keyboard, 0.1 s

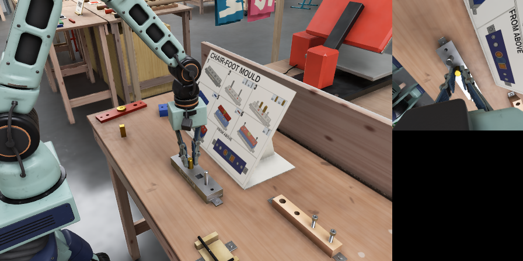R -40 563 746, 0 100 0, 96 0 28, 16. Base. Camera 1506, -2 53 85, 100 4 0

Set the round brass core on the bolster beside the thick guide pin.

> f2 x16
